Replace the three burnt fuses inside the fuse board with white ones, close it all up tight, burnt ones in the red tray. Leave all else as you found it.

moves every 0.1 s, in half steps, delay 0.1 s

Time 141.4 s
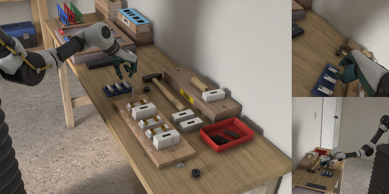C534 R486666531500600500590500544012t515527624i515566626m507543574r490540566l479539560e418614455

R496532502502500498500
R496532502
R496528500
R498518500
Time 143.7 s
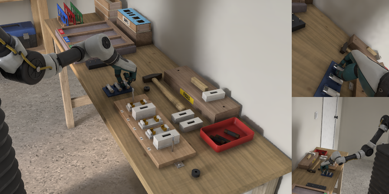C534 R486674532501600500590499544000t515536624i516559625m507543569r490540561l479540555e417614456

R498464496500498500500
R498450494500494500500m500500497r500501497l500500498
R501448488500488498500
R505454480500478496500m500500497l500501498
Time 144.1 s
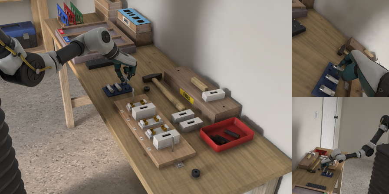C534 R486665531501600501588499548000t515536624i516559625m507544566r490541558l479540552e417615453

R507466472500470496500
R508472470500464496500m500501498r499501499l500501499
R508476466500462496500
R508478466502462496500
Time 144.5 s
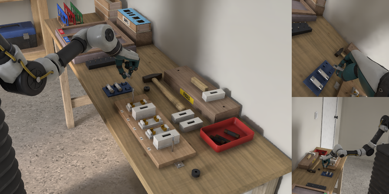C534 R488659523504600501571496571001t515536624i516559625m507545563r490542556l478541551e421618443

R508478466502462496500t502512496r500502499l500501500
R508476466502462496500
R510476465502462496500
R510478465502462496500
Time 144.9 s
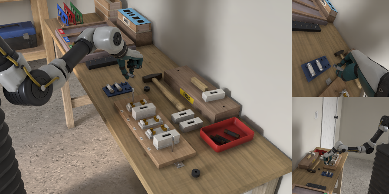C534 R491655516507600504548493588001t515536624i516559625m507545563r490543556l478542551e429617430

R508480466504460496500
R508484466504462498500
R510488465504462498500
R510492465504462498500
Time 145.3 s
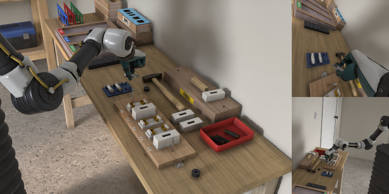C534 R493653510508599508524490597001t515536624i516559625m507545563r490543556l478542551e440612417

R510496465504462498500
R510498465504462498500
R510498465504462498500
R510498465504462498500
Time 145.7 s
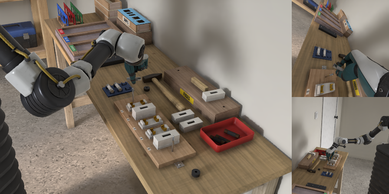C534 R495653502507599514492487599001t515536624i516559625m507545563r490543556l478542551e449603407

R510496465504462500500
R510496465504462500500
R508500468506464500500
R509508472504466500500
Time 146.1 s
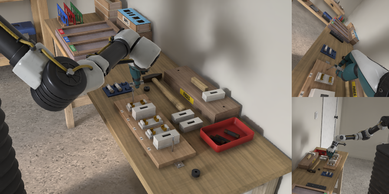C534 R498653495504598519466484593001t515536624i516559625m507545563r490543556l478542551e457595403

R507520478504472500500
R503534488502482500500
R500540494500492500500
R498534498
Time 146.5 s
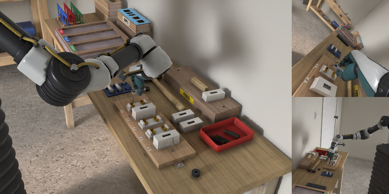C534 R499660492502598521456482588001t515536624i516559625m507545563r490543556l478542551e457596408

R498520500500500500500
hold
hold
hold
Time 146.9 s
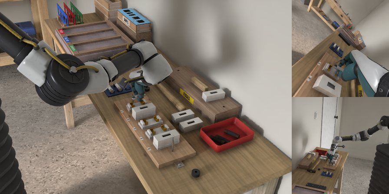C534 R499663492501598521456482588001t515536624i516559625m507545563r490543556l478542551e456598409

R496500498500500498500
R496502498
R496506498502502496500
R496510498502502494500
R496510498502502496500
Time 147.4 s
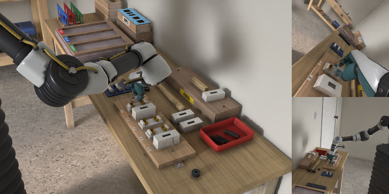C534 R498665492504598521456483588001t515536624i516559625m507545563r490543556l478542551e455598408

R498506500502502496500
R498508500
R496510500
R492506498
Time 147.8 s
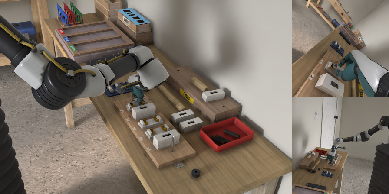C534 R498667492506597522456483588001t515536624i516559625m507545563r490543556l478542551e454600409

R490500497500500502500
R494500498496500508500
R500504500493500514500
R500506502491500515500
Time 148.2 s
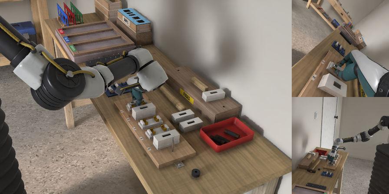C534 R498669491501598520457482589001t515536624i516559625m507545563r490543556l478542551e454600411

R500504502493500510500
R498504500496500506500
hold
hold
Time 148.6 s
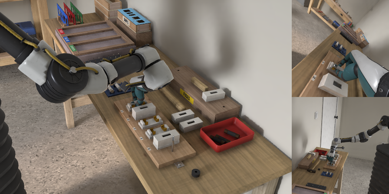C534 R498669491496598517458483589000t515537624i516559625m507545563r490543556l478542551e455600415

Rt502508498i502490497
Rt501503499i501497499
Rt500499500i500501500
Rt500496500i499503500
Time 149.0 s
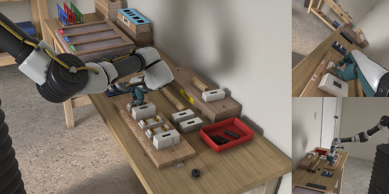C534 R498669491496598517458483589001t515537624i516561626m507545563r490543556l478542551e455600415

Rt500494500i499504499
hold
Rt500494501i500502500
R498500500t500494502
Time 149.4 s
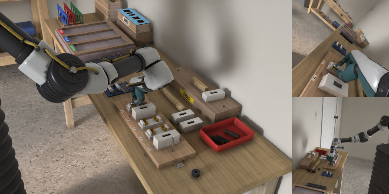C534 R498669491495598517458483589004t515535622i515565625m507545563r490543556l478542551e455600415

Rt500493502
Rt501493502
Rt500492502
Rt500492502
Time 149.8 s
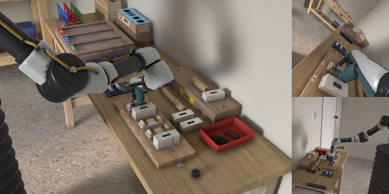C534 R498669492495598517458483589006t515534623i515565626m507545563r490543556l478542551e455600415

Rt500491502
Rt500491502
Rt500491502
Rt500490502
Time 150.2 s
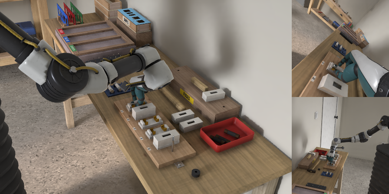C534 R498669492495598517458483589007t515533623i515565626m507545563r490543556l478542551e455600415

hold
Rt500490502
hold
hold
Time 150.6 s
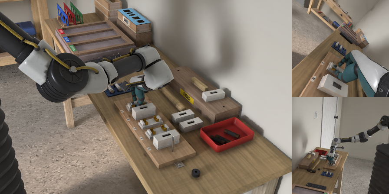C534 R498669492495598517458483589008t515532624i515565626m507545563r490543556l478542551e455600415

Rt500490502
R498502496t499490502
R498494496
R498478496t500495501m500500501
R500454498t500497500
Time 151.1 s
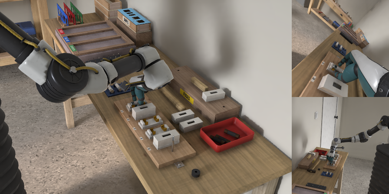C534 R498668492495599516458483589014t514526625i515565626m507545563r490543556l478542551e455599414

R498438498t500502499m500500502r500499501l500499501
R496434502500504500500t501505499m500498504r500499502l500500503
R492442508500510500500m500497505r500498506l500499504
R487460517498518500500t500503500m499500506r500499504l501497504
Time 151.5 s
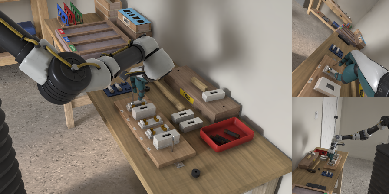C534 R498655492496599517461483591011t515527625i515565626m507542567r490542559l478541554e458594406

R483478523496526500500m499501505r500497504l501498505
R481490527496532500500r500498503
R479496529496536500500m500500502r500499503
R480498531496536500500m500500502l500500502
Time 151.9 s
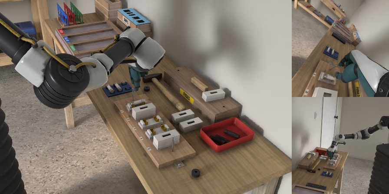C534 R495653496499599514479486597010t515529625i515565626m506543572r490539563l478539558e455597404

R480496531496536498500r500500502
R480496531498536498500r500501502
R480498531498538500500
R480498531496538500500l501500500
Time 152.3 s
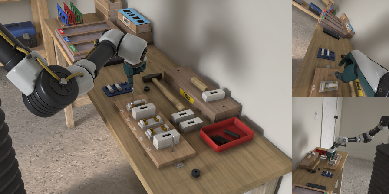C534 R491653503502599512505488599010t515529625i515565626m506543574r490540566l478539560e446606407

R482498531496536500500
R482500531496536500500
R482504531496536500500
R482510531496538502500
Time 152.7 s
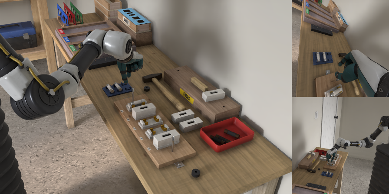C534 R487653510504600508535491593010t515529625i515565626m506543574r490540566l479539560e435615417

R482514531496538502500
R482516531496536500500
R482514531496536500500
R480516531496536502500
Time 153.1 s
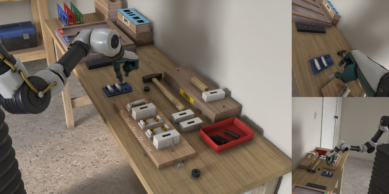C534 R484657517504600504560495580010t515529625i515565626m506543574r490540566l479539560e423619430

R481516529496536502500
R481516529496536502500
R481514529498536502500
R481514529498536502500
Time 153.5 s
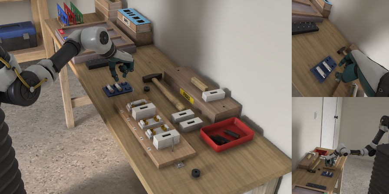C534 R481660522502600501577498564010t515529625i515565626m506543574r490540566l479539560e415620442

R483512527498532502500
R487508521498524502500
R491506513498516502500
hold
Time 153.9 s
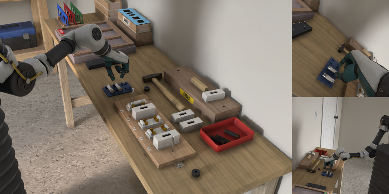C534 R478663527500600500589500547010t515529625i515565626m506543574r490540566l479539560e411618450

hold
hold
hold
R498504500t500499500
R498512502502502498500
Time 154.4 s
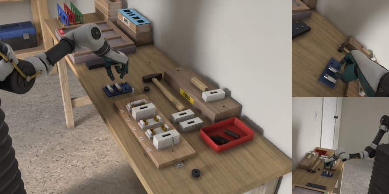C534 R478664528500600500589501545010t515529625i515565626m506543574r490540566l479539560e411618450

R498524502
R498532502500502500500
R500532500500502500500
R498528500
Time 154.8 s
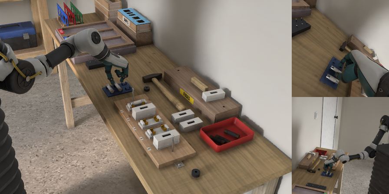C534 R478670528500600500590500544011t515528625i515565626m506543574r490540566l479539560e411618451

R498520498
R498510500
hold
Rt500499500
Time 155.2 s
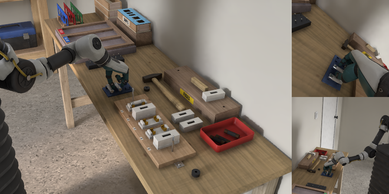C534 R478674528500600500590500543010t515529624i515565626m506543574r490540566l479539560e411617451

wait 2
Rt500505500i500495500
hold
Rt500505500i500494500
Rt500504500i501494500
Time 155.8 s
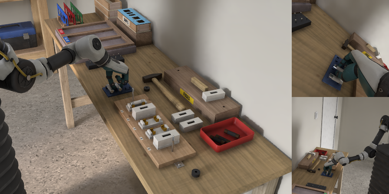C534 R478674528500600500590500543004t515533624i516561626m506543574r490540566l479539560e411618451

Rt500500499
Rt501504498i501495498r500500499l500500499
Rt501510497i501490496m500500497r500500497l500500497
Rt501513496i502487495
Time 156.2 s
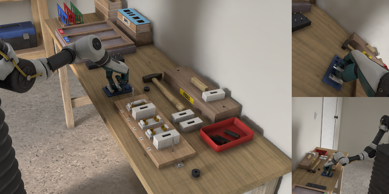C534 R478674528500600500590500543002t515534624i516559626m506543573r490540565l479539559e411618451

Rm500500497r500500497l501500497
Rm500500497r500500497l501501497
R498490498m500500497r500500497
R498480498m500500497r500500497l500500498
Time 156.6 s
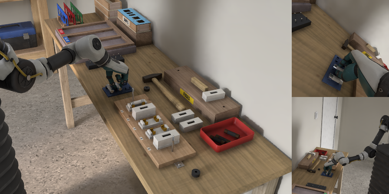C534 R478674528500600500590500543001t515535624i516558626m506543569r490540561l479540555e411618451

R498464496500498500500m500500497r500500497l500500498
R502448494500494500500
R507442484500486498500m500500497r500501498l500501498
R514450469500478498500
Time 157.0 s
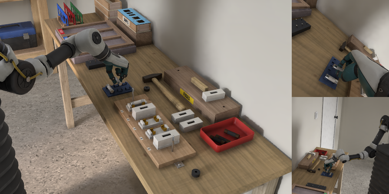C534 R479665527501600500588499548001t515535624i516558626m506544566r490540558l479540553e412618448

R520458457498470498500
R525462451498464498500m500501498r499501499l500501499
R525466449498462498500
R525468447500460498500
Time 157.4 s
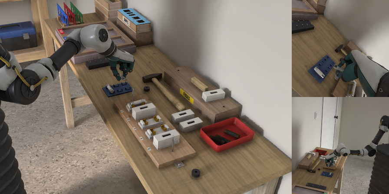C534 R485657515503600499571499570002t515535624i516558626m506545563r490541557l478542551e420620435

R525472447500460498500t502512497r500502499
R525476449500460498500
R525482449500462498500
R525488449500462498500
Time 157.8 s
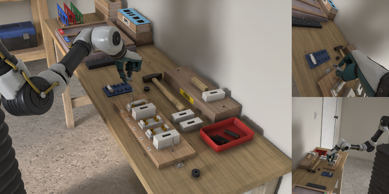C534 R490653505505600500550497586002t515535624i516558626m506545563r490543556l478542551e434615417

R525494449500460498500
R525496449500460498500
R527498449502462498500
R527498449502462498500
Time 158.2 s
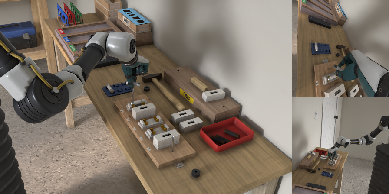C534 R496653494506600502523497597002t515535624i516558626m506545563r490543556l478542551e448603401

R527502447500460498500
R527506447500460498500
R525510449502462498500
R525512449502462498500
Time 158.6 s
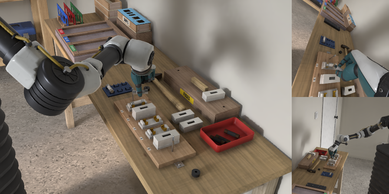C534 R502655481508600505491496599002t515535624i516558626m506545563r490543556l478542551e458588392

R527512449502462498500
R527512449502460498500
R524514453502462500500
R520520459502468500500
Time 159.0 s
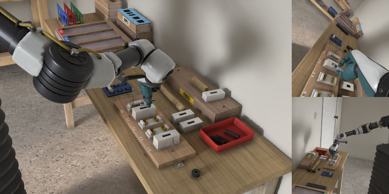C534 R508658472507599508467495594002t515535624i516558626m506545563r490543556l478542551e463582393

R513522473502478500500
R505520484500486498500
R500512494
R498504498498498500500
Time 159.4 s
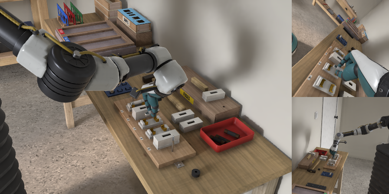C534 R510663467507599510456494590002t515535624i516558626m506545563r490543556l478542551e462585397

hold
hold
hold
R496500500
R496502500502502498500
